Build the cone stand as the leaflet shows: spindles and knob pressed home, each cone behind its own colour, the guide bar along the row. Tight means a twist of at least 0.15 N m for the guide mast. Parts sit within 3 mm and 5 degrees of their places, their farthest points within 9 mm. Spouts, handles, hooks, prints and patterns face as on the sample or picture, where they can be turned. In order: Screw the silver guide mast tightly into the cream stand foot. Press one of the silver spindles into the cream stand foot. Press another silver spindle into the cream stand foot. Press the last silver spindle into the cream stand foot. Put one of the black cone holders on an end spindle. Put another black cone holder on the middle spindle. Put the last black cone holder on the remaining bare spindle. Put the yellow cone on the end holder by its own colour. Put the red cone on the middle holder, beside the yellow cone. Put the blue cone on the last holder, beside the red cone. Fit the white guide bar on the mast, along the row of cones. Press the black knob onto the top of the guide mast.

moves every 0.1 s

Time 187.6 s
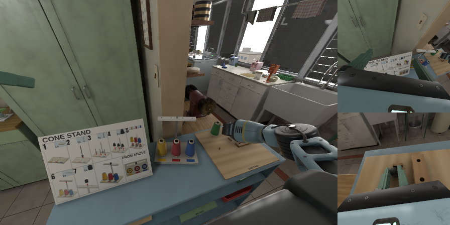C535 R631647392576553537544499410020e603573310 L414522310510554584599505484110e379496193 E483534

R493474501500497500500
R483468501500494500500
R473469501500490500500
R464467502500487500500
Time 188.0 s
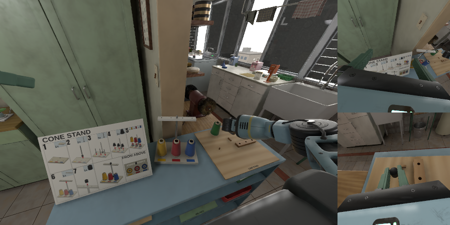C535 R624634392572554544552499415020e609565308 L414522310510554584599505484110e378496193 E483534

R459466503500485500500
R457466502500483500500e510481495
R456466501500483500500
R455467499500483500500
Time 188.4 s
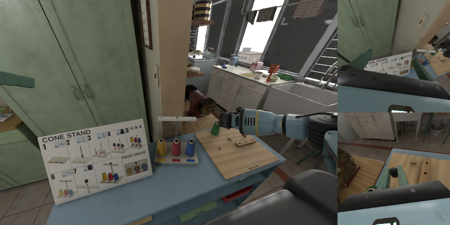C535 R605619393559554560571499430020e614557305 L414522310510554584599505484110e379496193 E483534

R454468498500483500500
R453470497500483500500
R452470496500482500500
R452471495500482500500
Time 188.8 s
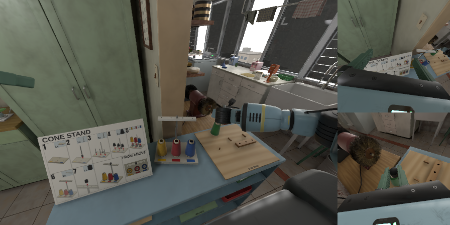C535 R587608392544554571585499448020e616552303 L414522310510554584599505484110e379496193 E483534

R452473493500482500500e499488501
R450474492500482500500e497487502
R449475490500482500500e496490503
R449477489500482500500e495491504
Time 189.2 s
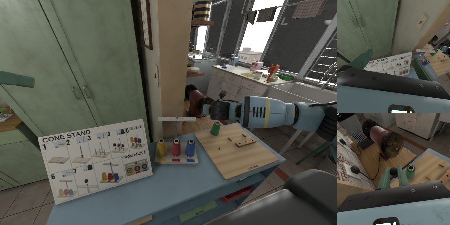C535 R562594389520554582597499477020e615548304 L414522310510553584599505484110e379496193 E483534

R450480488500481500500e495492504
R450479487500481501500e492490505
R450481485500482501500
R450483483500482500500
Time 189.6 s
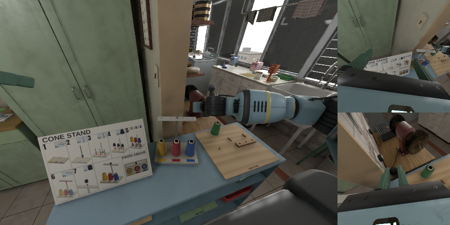C535 R540585384497555584600500504020e611544307 L414522310510554584599505484110e379496193 E483534

R450484482500482500500
R451486482500482500500
R455488483500483500500
R465494486500487500500
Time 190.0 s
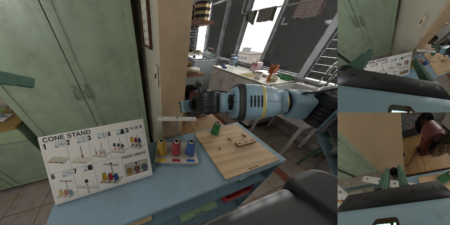C535 R518579376475555580595499531020e606541310 L414522310510554584599505484110e379496193 E483534

R476501490500491500500e491496505
R486510494500495500500
R494515497500498501500
R498511499
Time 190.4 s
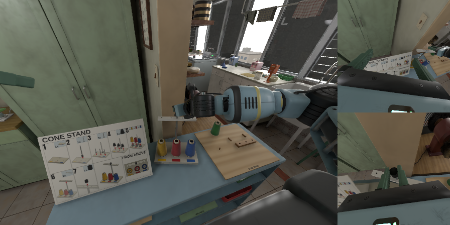C535 R511582373467555577592499539020e603541312 L414522310510554584599505484110e379496193 E483534

R500504500500499500500
hold
hold
R501503500499500500500
